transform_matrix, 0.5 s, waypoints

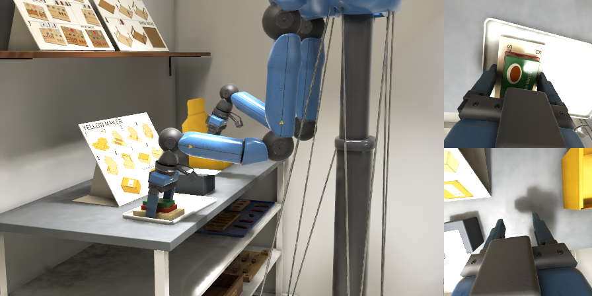R 470 -225 136, 37 0 -93, 0 -100 0, 60. L 431 330 20, 21 -2 -98, -8 -100 0, 85. Base. Camera -309 1857 492, 33 -93 -16, -94 -33 0
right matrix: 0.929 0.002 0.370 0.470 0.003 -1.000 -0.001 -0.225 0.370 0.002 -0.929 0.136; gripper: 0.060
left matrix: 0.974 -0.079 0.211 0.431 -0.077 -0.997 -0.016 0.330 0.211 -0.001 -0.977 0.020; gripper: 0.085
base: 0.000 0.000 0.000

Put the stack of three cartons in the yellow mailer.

left matrix: 0.968 -0.139 0.209 0.433 -0.136 -0.990 -0.028 0.329 0.211 -0.001 -0.978 0.058; gripper: 0.078
